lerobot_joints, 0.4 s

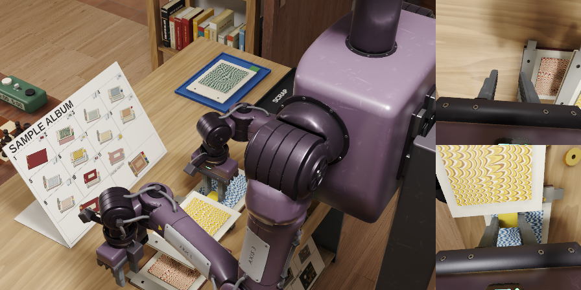R joints 1 -2 -13 90 -48 -93 -29, 414 -78 72, 0 0 -100, 100 1 0, 31. L joints 0 10 -15 97 64 -100 131, 417 254 97, 0 0 -100, 0 -100 0, 35. Torso joints 927. Base. Camera -229 843 1204, 43 -62 -65, -83 -56 0
{"right_j1.pos": 1.2, "right_j2.pos": -2.5, "right_j3.pos": -12.8, "right_j4.pos": 90.3, "right_j5.pos": -48.1, "right_j6.pos": -93.0, "right_j7.pos": -29.4, "right_grip.pos": 28, "left_j1.pos": 0.0, "left_j2.pos": 9.7, "left_j3.pos": -14.5, "left_j4.pos": 97.0, "left_j5.pos": 64.1, "left_j6.pos": -100.4, "left_j7.pos": 131.2, "left_grip.pos": 32, "t1.pos": 926.6, "forward.pos": 0.0, "left.pos": 0.0, "turn_left.pos": 0.0}

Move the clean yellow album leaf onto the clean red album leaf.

{"right_j1.pos": 3.7, "right_j2.pos": -2.7, "right_j3.pos": -23.6, "right_j4.pos": 86.4, "right_j5.pos": -43.5, "right_j6.pos": -91.0, "right_j7.pos": -23.1, "right_grip.pos": 0, "left_j1.pos": 0.0, "left_j2.pos": 9.7, "left_j3.pos": -14.5, "left_j4.pos": 96.9, "left_j5.pos": 64.1, "left_j6.pos": -100.3, "left_j7.pos": 131.2, "left_grip.pos": 32, "t1.pos": 926.6, "forward.pos": 0.0, "left.pos": -0.1, "turn_left.pos": 0.0}
